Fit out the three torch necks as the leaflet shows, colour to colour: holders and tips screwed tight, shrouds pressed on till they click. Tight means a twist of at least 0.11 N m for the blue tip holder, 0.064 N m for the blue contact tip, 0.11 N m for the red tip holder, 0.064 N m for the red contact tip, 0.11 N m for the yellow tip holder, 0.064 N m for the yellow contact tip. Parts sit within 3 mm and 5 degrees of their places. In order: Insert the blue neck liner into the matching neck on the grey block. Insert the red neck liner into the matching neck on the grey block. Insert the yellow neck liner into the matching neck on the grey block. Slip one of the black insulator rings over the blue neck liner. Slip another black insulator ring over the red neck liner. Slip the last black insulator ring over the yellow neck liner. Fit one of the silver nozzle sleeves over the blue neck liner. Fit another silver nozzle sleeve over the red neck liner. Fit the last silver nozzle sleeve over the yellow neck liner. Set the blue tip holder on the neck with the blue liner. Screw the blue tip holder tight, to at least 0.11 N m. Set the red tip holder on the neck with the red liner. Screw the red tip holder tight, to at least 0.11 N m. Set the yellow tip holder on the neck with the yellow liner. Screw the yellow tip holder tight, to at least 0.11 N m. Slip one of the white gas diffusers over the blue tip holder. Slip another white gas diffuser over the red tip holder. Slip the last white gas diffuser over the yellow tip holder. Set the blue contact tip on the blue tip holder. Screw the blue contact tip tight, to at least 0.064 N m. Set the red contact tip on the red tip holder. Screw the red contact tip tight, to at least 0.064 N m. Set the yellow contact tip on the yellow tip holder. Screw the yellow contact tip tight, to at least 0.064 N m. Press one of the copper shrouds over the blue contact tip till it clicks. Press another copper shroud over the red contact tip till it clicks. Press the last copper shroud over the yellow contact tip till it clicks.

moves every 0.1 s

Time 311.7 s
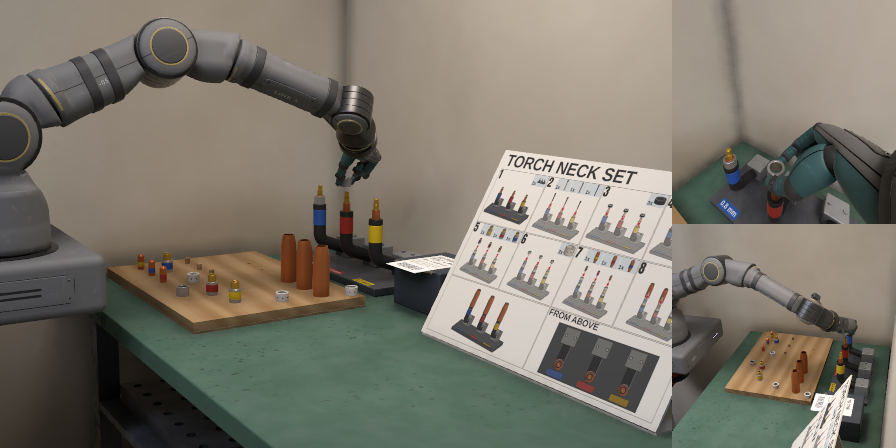C511 R503558651459577549577500564009t513523604i513551605m506538553e434503582

Rt500505499i500495499m500499501
Rm500499502
hold
Rm500500502
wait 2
R501500500
R501501500
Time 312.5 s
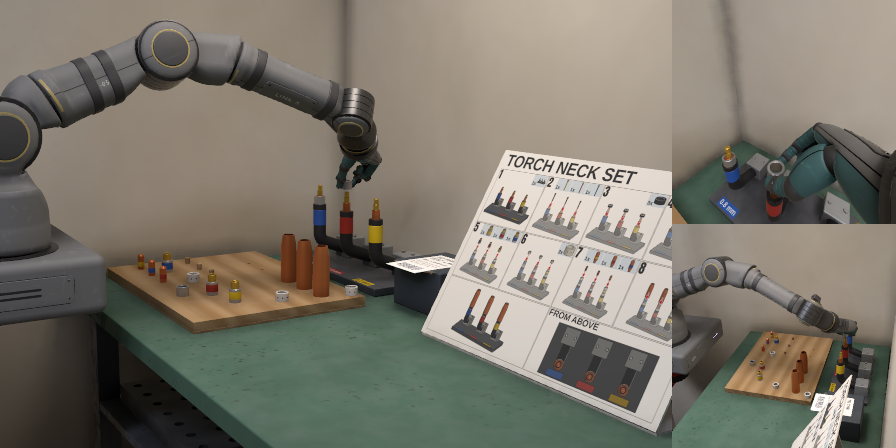C511 R504559651459577549576500564009t513523604i513552606m506537556e434504582

R501503499
R501504499
R500505499
R500506500
R500507500
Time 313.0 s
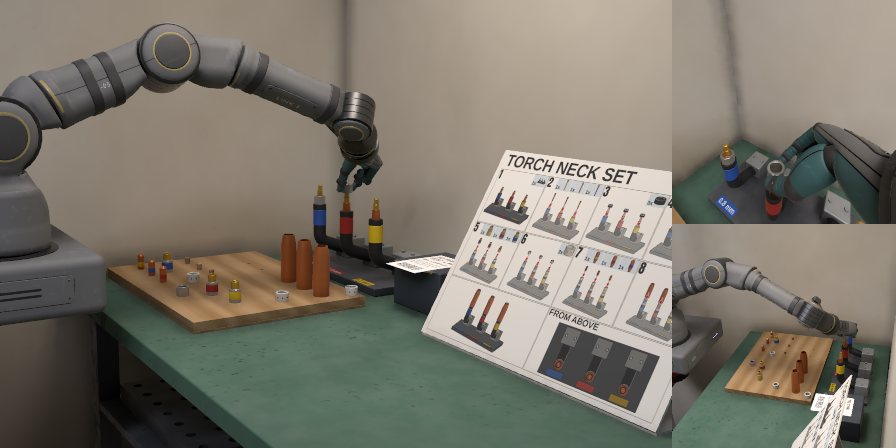C511 R504561651459577549576500564009t513523604i513552606m506537556e435505582

R500507499
R500507499
R500507499
R500507500
R500505500
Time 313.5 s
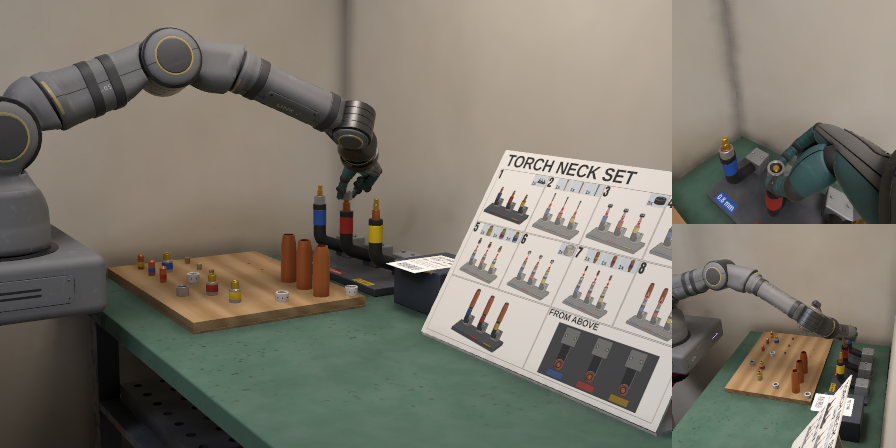C511 R504564651458577549576500564009t513523604i513552606m506537556e435506582

R500504500
R500503499
R500503499
R500503499
R500503499
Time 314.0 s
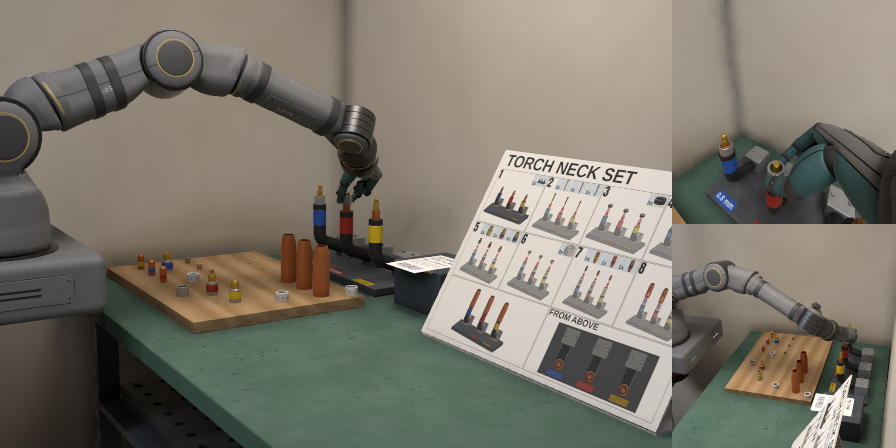C511 R504566651459577549576500564009t513523604i513552606m506537556e436507582

R500504499
R500505500
R500506500
R500507500
R500505499
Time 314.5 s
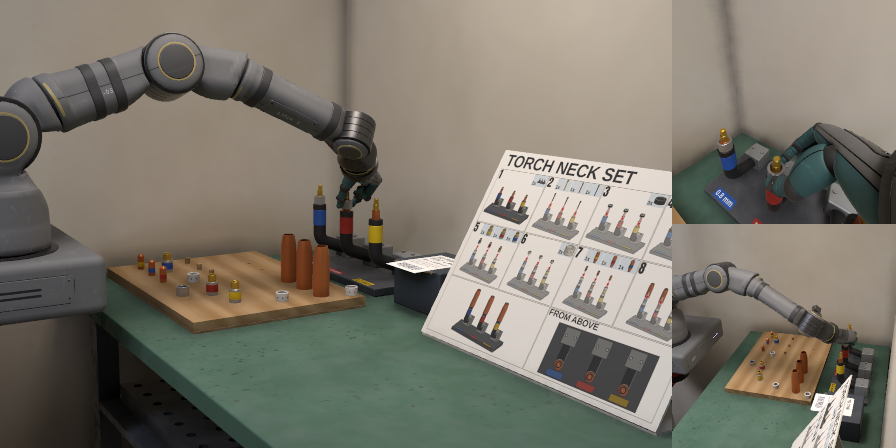C511 R504568651458577549577500564009t513523604i513552606m506537556e436508582

R500504499
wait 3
R500499500t500503499i500497499
Rt500499500i500499500
R500498500i500501500
R500497500t500498500i500502500
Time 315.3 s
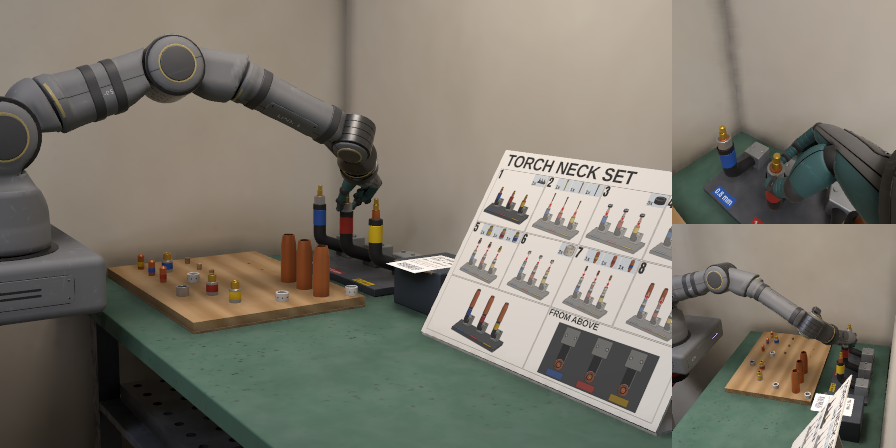C511 R504569651459577549577500564011t513521604i513553606m506537556e436508582

R500490499t500498500i500503500
R500482499t500497500
R500470499t500492500i500510500m500500502
R497462498500498499500i500510499m500499503
R488460491499495497500t500496500i500508499m500499504e486472498
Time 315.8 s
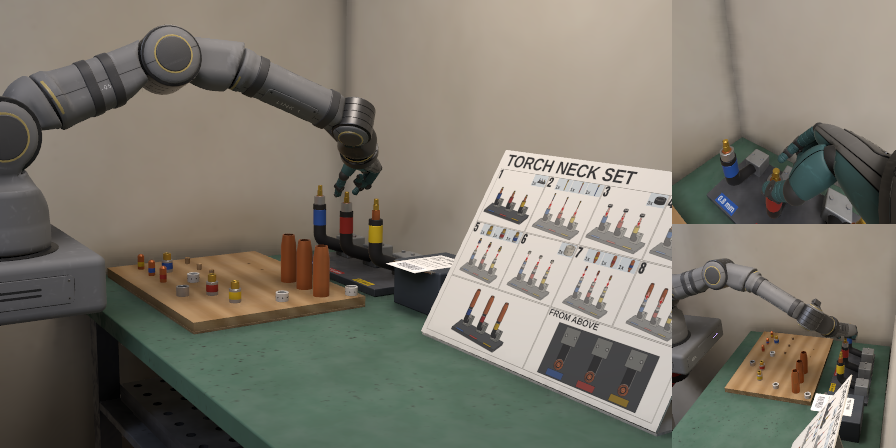C511 R504561651459577549576500565021t513515604i513561606m506537557e435504581

R476465482498491496500m500500504
R463476472497487494500i500501500m499500504
R454487466496484493500
R448497462496482492500
R447504461495481492500
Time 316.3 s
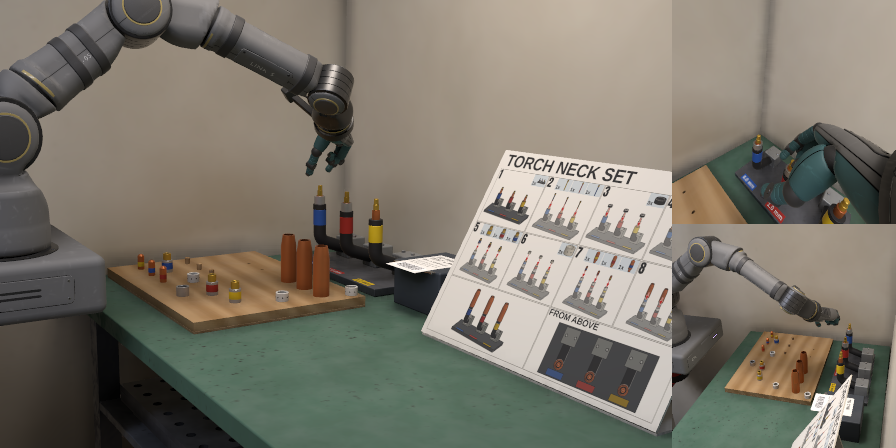C511 R491552641458582540566497575024t513514604i513564605m505536562e425487577

R447509461495480491500
R448513462495480491500
R448517463495479491500
R448520463495479491500
R449524464495479491500e479485490
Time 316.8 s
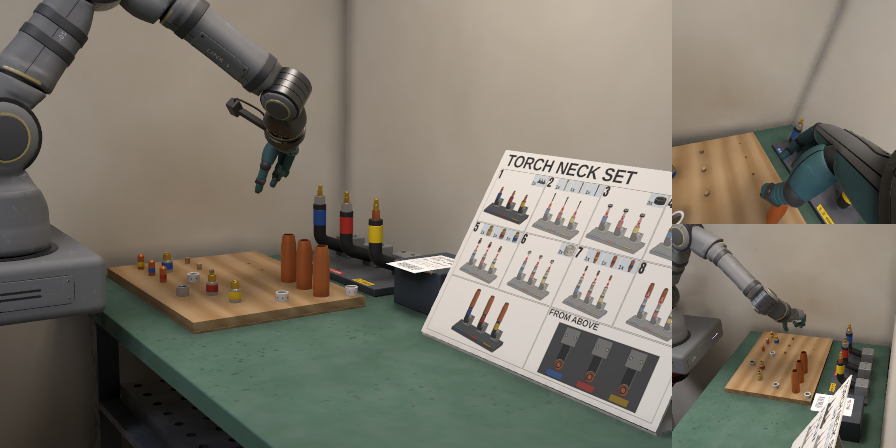C511 R467557623462590521539495592024t513514604i513565605m505536562e414476569

R450526464495480491500
R452530466495481491500
R454534466495482492500
R457539468495483492500
R460543471496485493500
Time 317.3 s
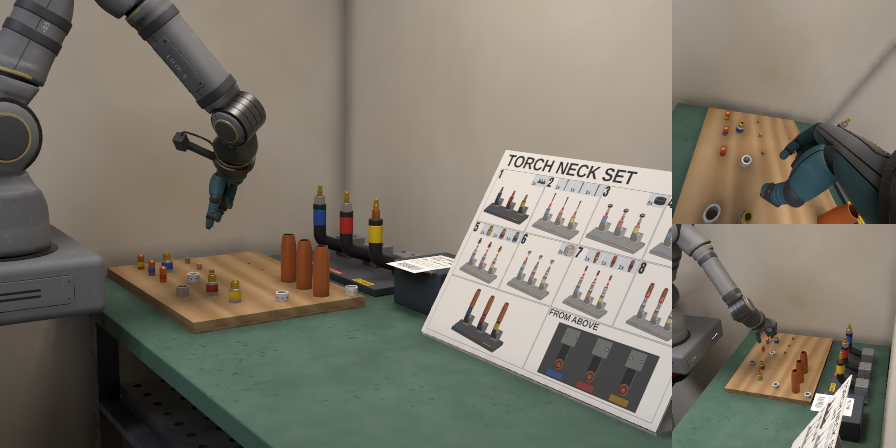C511 R447571608471595506512497599024t513514604i513565605m505536562e408471565

R467548476497489496500
R475550482
R485544489
R493533494
R498519497
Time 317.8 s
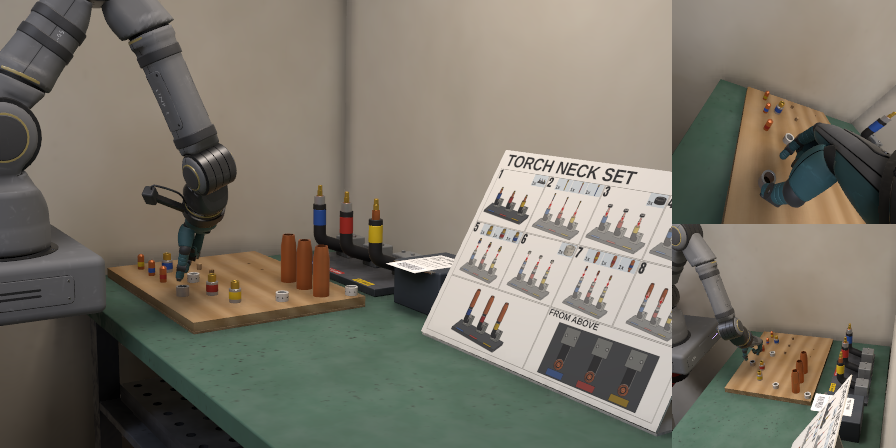C511 R437588601474596501503500600024t513514604i513565605m505536562e415476568

R500508499
hold
hold
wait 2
R501505500t500505500i500495500
R501510501
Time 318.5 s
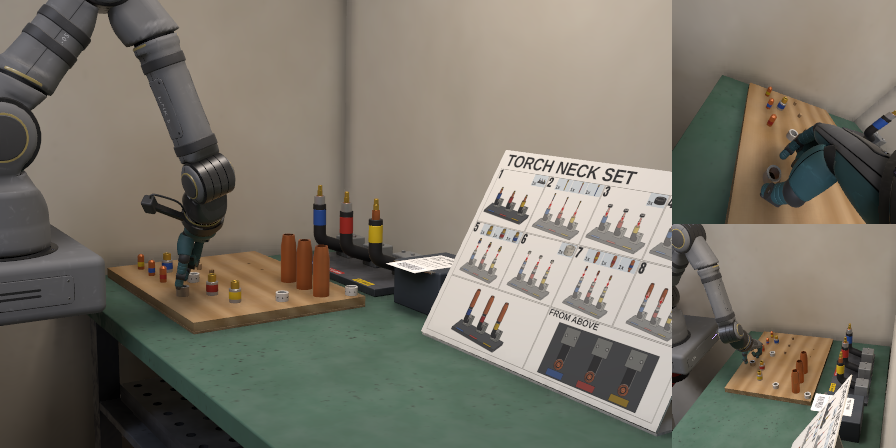C511 R436592601474596501503500600023t513514604i513564605m505536562e417477569

R501512501t500505500i500495500
R501510501t500504500i500495500
Rt500504500i500495500
Rt500504500i500495500
Rt500504500i500495500
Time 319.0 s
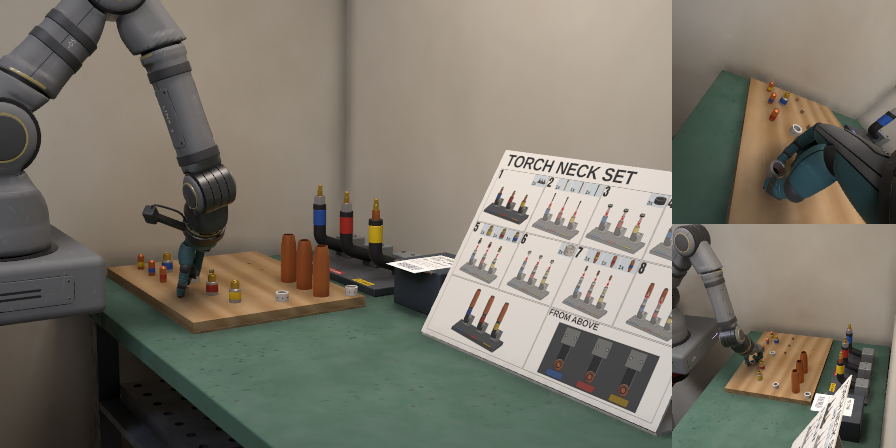C511 R437596601474596501503500600012t513521605i513556605m505536562e420480571

Rt500504500i500495500
Rt500504500i500495500
Rt500502499i500497499
Rt500506498i501493498m500500498
Rt501510497i502490496m501500497
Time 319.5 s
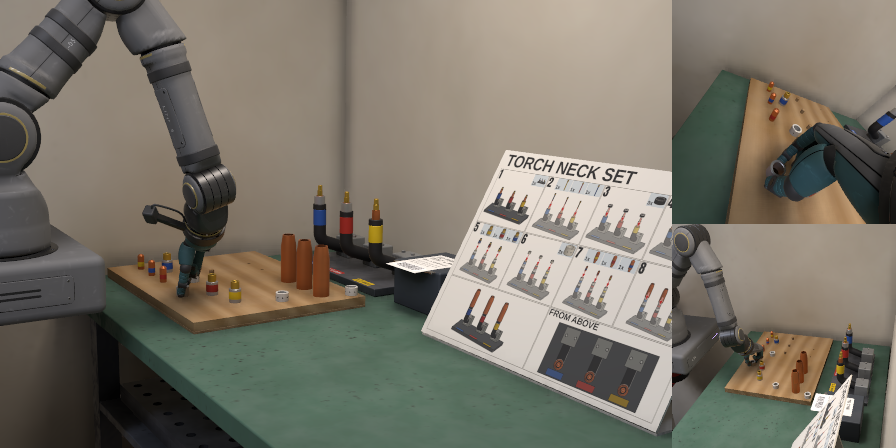C511 R437596601474596501503500600009t513523604i513553605m505537562e420480571

Rt501511497
R500498499t500511497i501489497m500500497
R500491499t501511497i501490497m500500497
R501482500500501500500
R506467502500504500500m500500497
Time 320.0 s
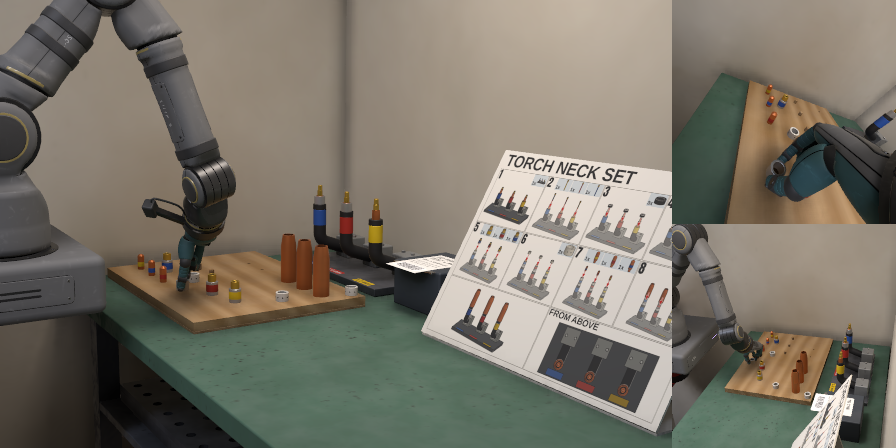C511 R437592601474597501503500600008t513524604i513552605m505537557e418478570

R512455504500507500500
R523448508500511500500
R533448512500513500500m500500498
R542452515500515500500
R548456517500516500500
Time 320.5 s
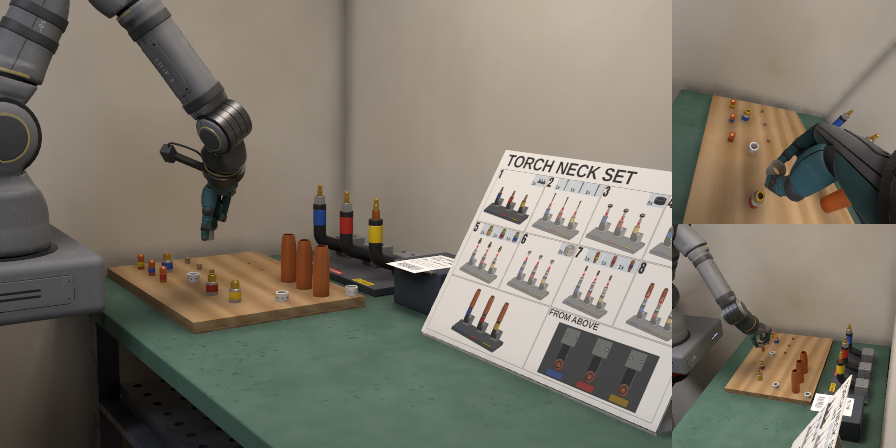C511 R447573605475597505518500598008t513524604i513552605m505537555e406470564

R552460519500517500500m500501498
R554464520500518500500
R556468520500518500500
R557471521500518500500
R559474521501518500500e517512518
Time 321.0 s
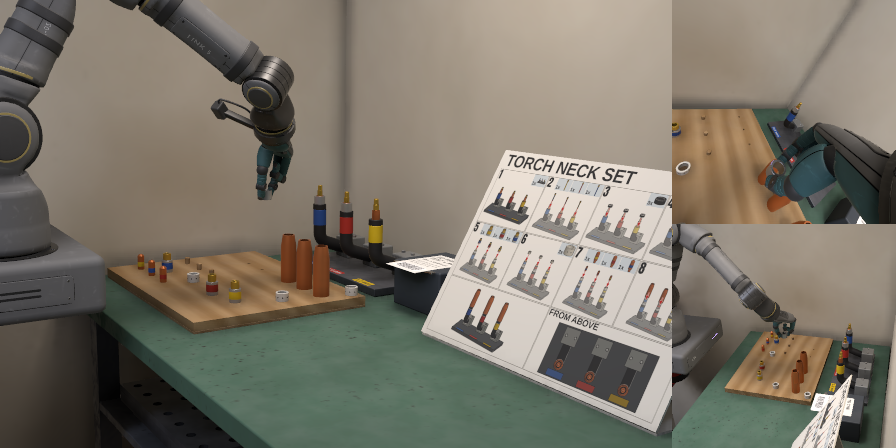C511 R472557614476597511545501589008t513524604i513552605m505538553e408472566

R560477522501517499500
R561481522501517499500
R562484523500516499500
R563488523500515499500
R563494523500513499500
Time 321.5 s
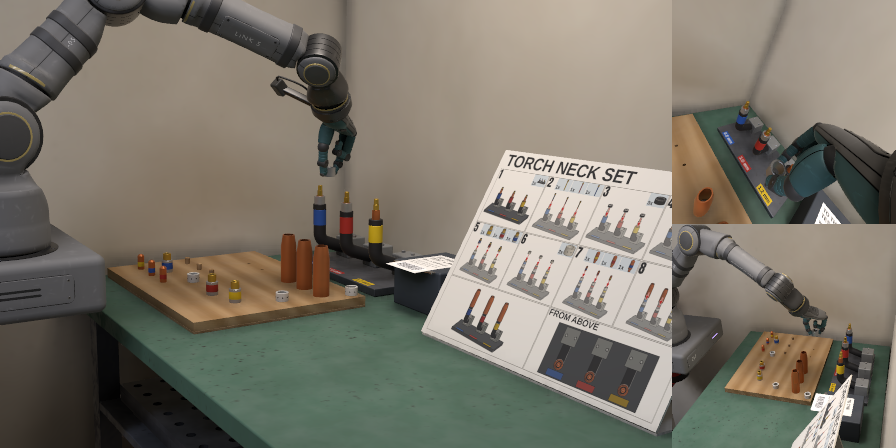C511 R498549624480597516564501577008t513524604i513552605m505538553e419481575

R559504522501510499500
R553513519
R537521513
R521525508
R508521503
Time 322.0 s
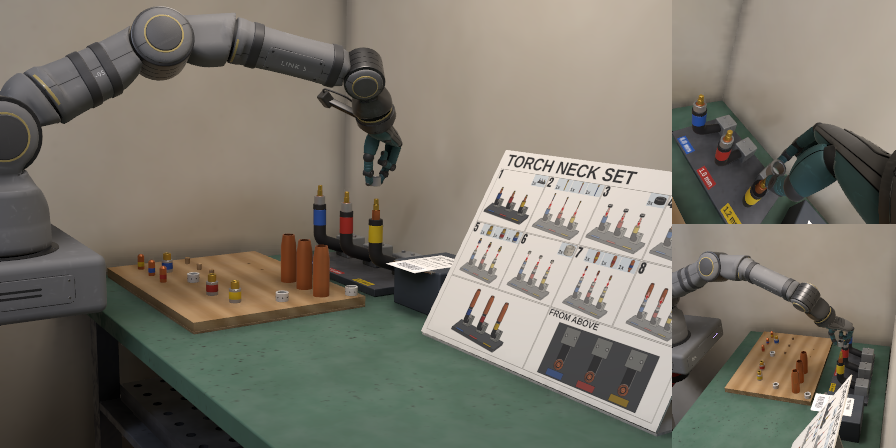C511 R515555631481597518569500572008t513524604i513552605m505538553e433499579

R503514500
R501507499
hold
R500501500
hold
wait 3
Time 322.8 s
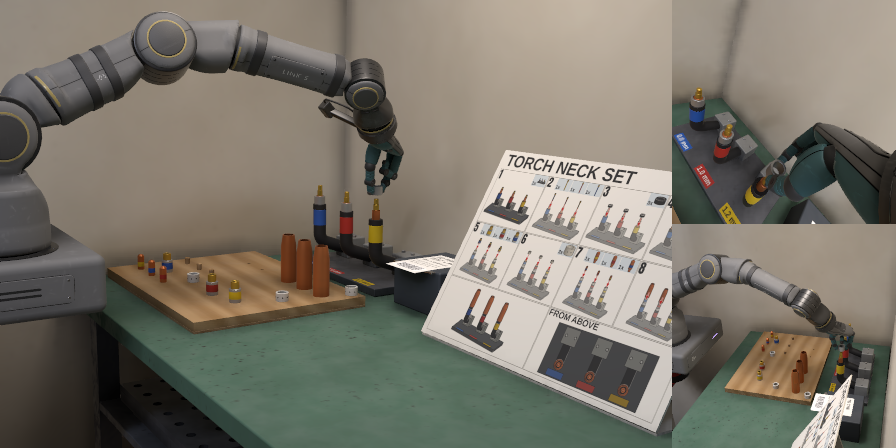C511 R516558631482597518569500572008t513524604i513552605m505538553e434501579

R500500499
R500501499
R500502499
R500504500
R500505500
R500506500
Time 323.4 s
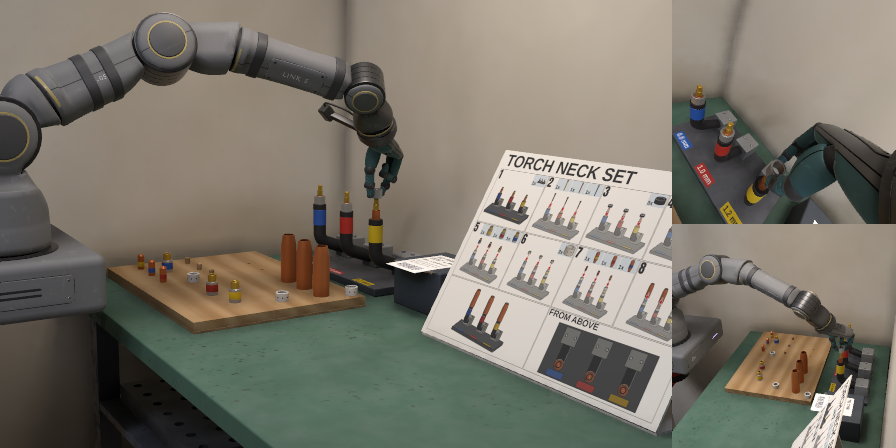C511 R516560631481597518569500572008t513524604i513552605m505538553e435501579

R501507499
R501507499
R500507499
R500506500
R500507500
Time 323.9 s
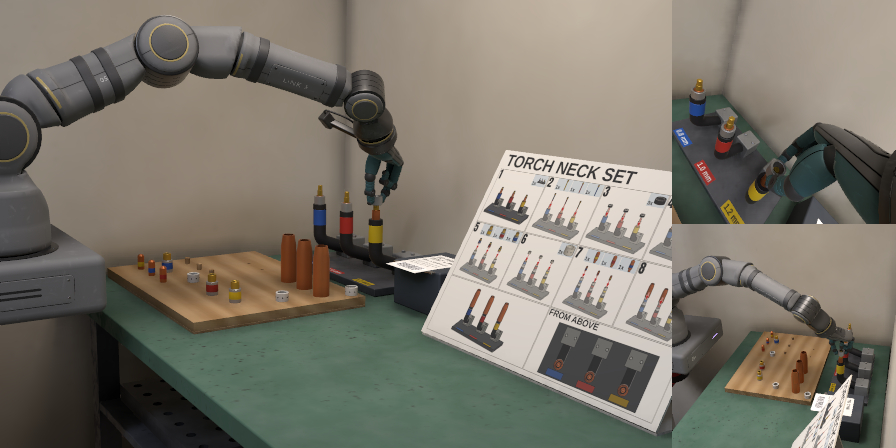C511 R516563631482597518569500572008t513524604i513552605m505538553e435502579

R500506500
R500505499
R500504499
R500504499
R500503499
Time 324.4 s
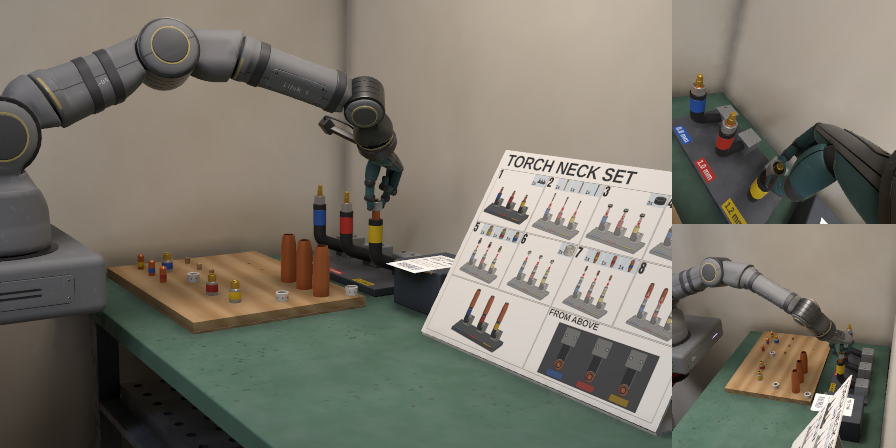C511 R516565631482597518569500572008t513524604i513552605m505538553e435503579

R500503499
R500503499
R500503500
R500504500
R500505500
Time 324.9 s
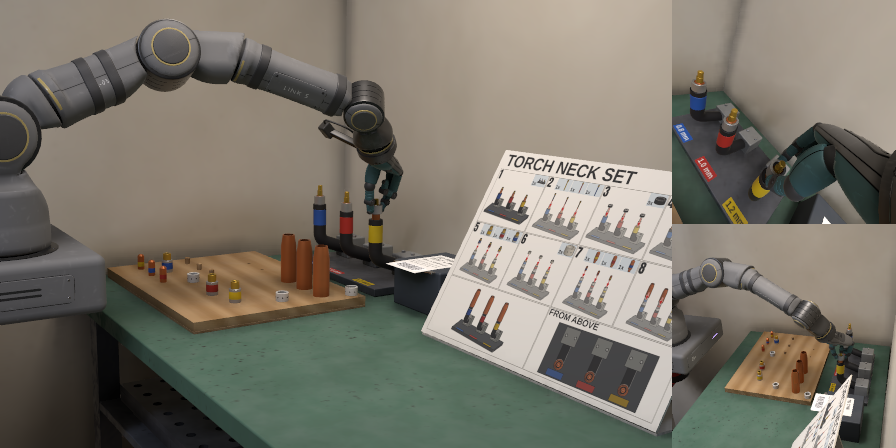C511 R516567631482597518569500572008t513524604i513552605m505538553e436504579

R500506499
R500507499
hold
hold
R500500500
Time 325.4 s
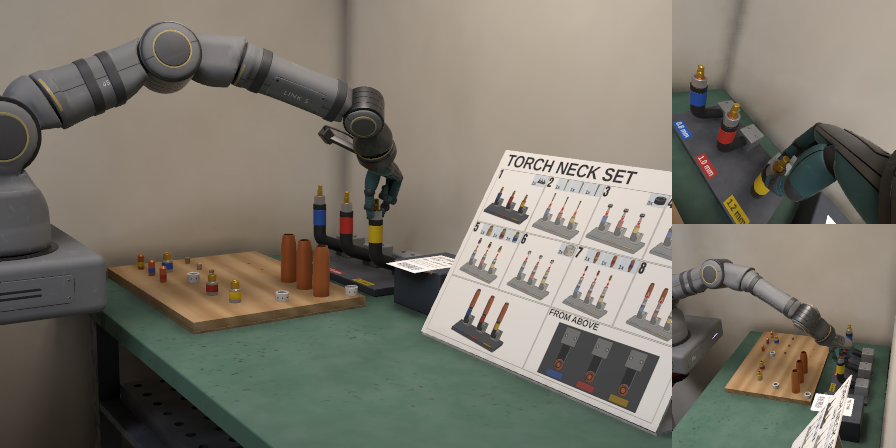C511 R516569631482597518569500572008t513524604i513552605m505538553e436504579

R500500500
hold
Rt500510497i501491497
Rt500504499i501496499
R500499500t500499500i500501500
R500498500t500499500
Rt500498500i500502500
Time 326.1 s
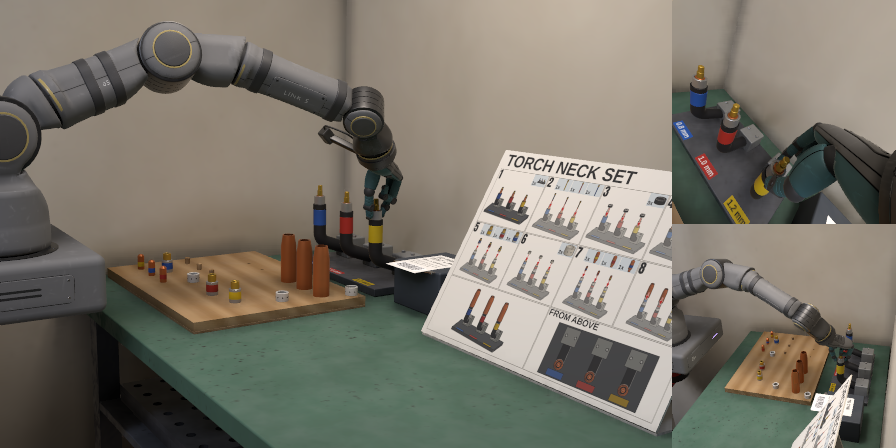C511 R516569631482597518569500572011t513522604i513554605m505538553e436504579

R500492499t500498500i500502500
R501484499t500496500i500504500
R500474499t500491500i500510500m500499504
R499467500500499500500t500493500m500500505
R487468501499497499500m500500506e487480503
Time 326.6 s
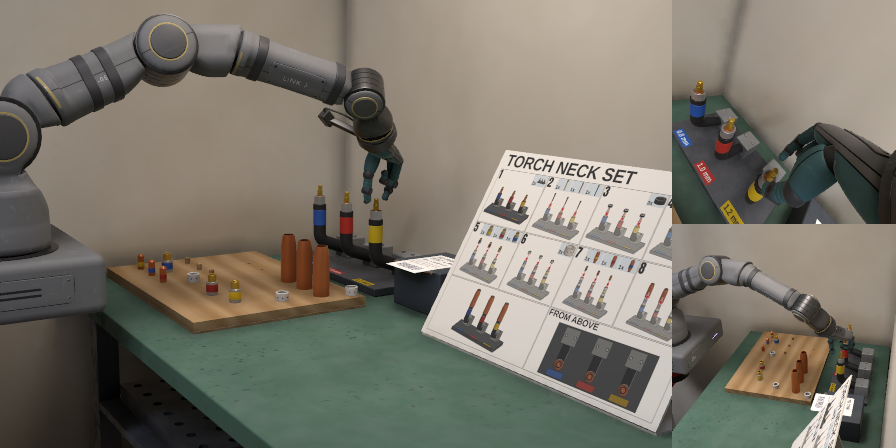C511 R516560631482597518569499572023t513515604i513563605m505537556e435502579

R472473503499493498500m500500505e478470504
R454481505499489497500t500499500m500500504
R441488507499485496500m500499504
R433495508498482496500
R430500508497481495500
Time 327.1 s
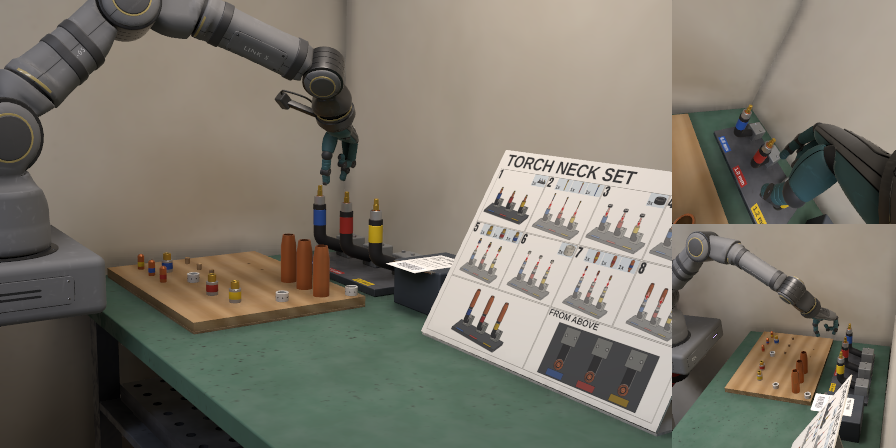C511 R498554633484598514557497582024t513514604i513565605m505536562e422486579

R429503508497480495500
R430506508497479494500
R430509508498478495500
R430512508498478495500
R431514508498478495500
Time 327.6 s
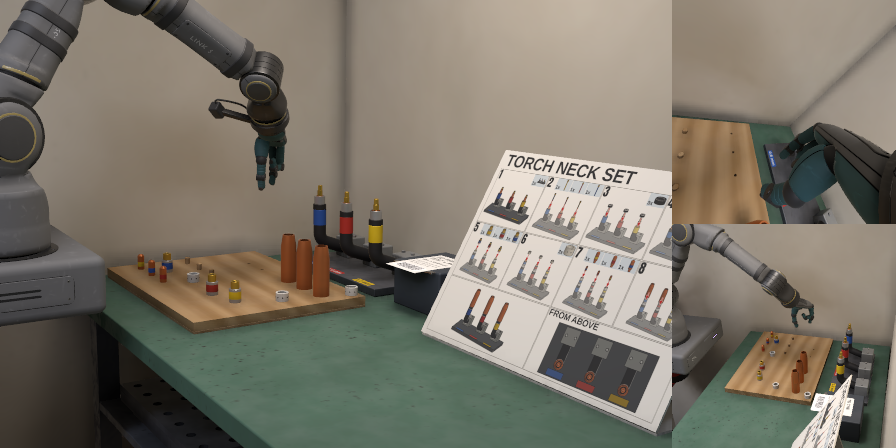C511 R465557637490599506527496596024t513514604i513565605m505536563e408474573

R431517508497479494500
R433520508497479494500
R434524507497480495500
R437529507498482496500
R440534506498483496500
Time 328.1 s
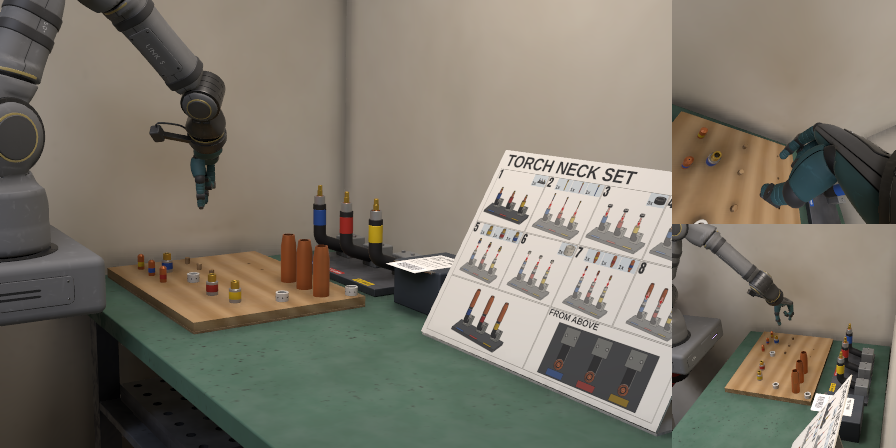C511 R437567640498600501498499600024t513514604i513565605m505536563e400470570

R448541506499488497500e499504514
R458547504499492498500
R472546502
R485538500
R495524499
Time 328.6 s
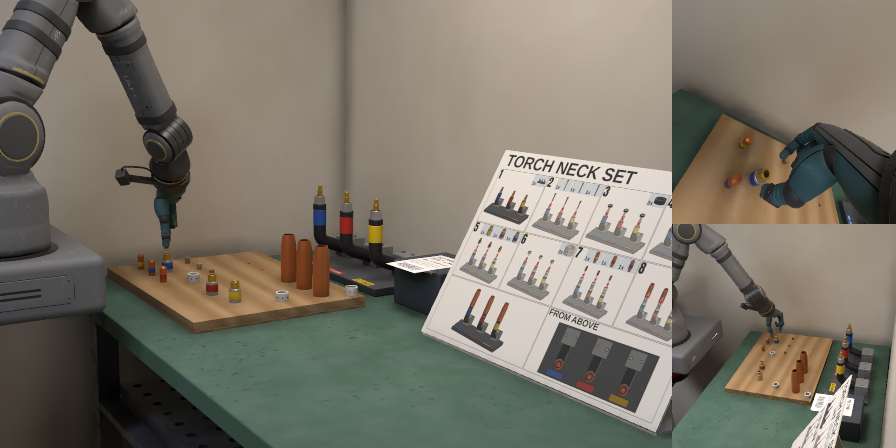C511 R423585642500600500488500599024t513514604i513565605m505536563e403474578

R499512499
hold
hold
hold
R501507500t500504500i500496500
R502514500t500505500i500495500
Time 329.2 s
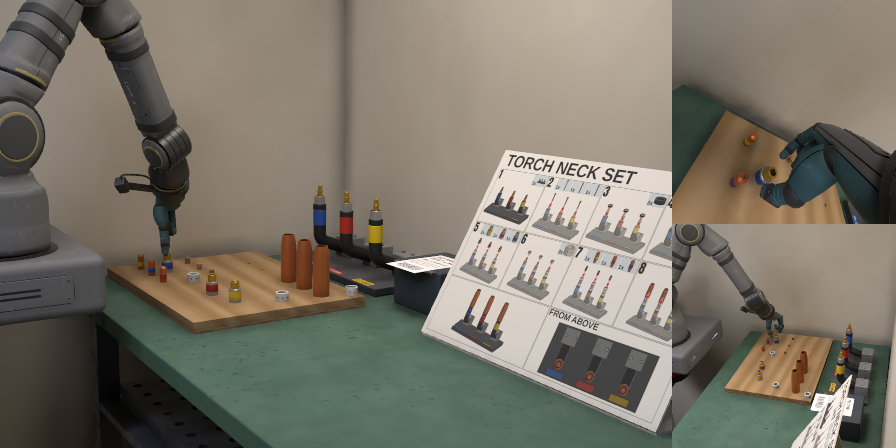C511 R422587642500600500488500599024t513514604i513565605m505536563e405476579

R502519500
R501518500t500504500i500495500
R501514500t500504500i500495500
R500509500
Rt500504500i500495500
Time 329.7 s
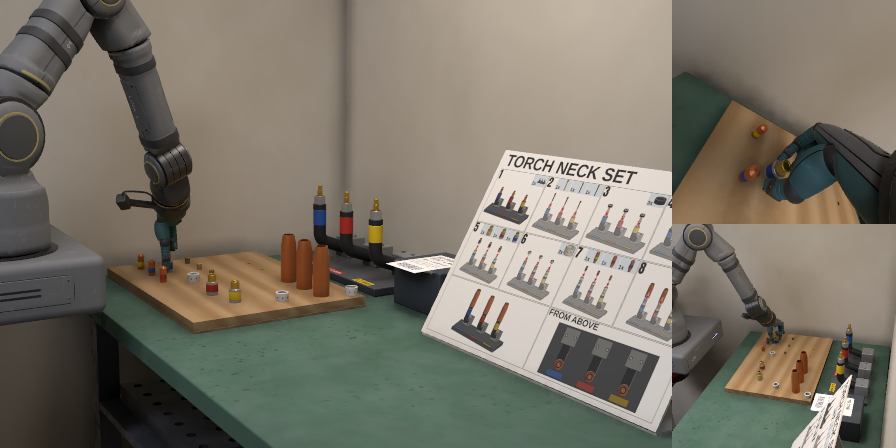C511 R423594642500600500488500599013t513520604i513557605m505536563e408479583

Rt500504500i500495500
Ri500495500
Rt500504500i500495500
R501500499t499500500i500498500
Rt500504499i501494498m500500499
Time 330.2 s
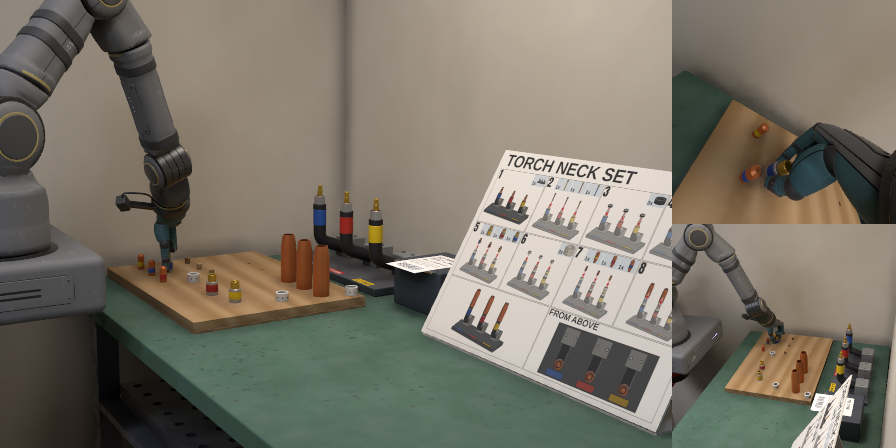C511 R423595642500600500488500599009t513523605i513553606m505536563e408480584

Rt500508498i501491497m500500497
Rt501511497i502490496
Ri501491497m500500497
R500498500t501512497i501490497m500500497
R500491500i501490497
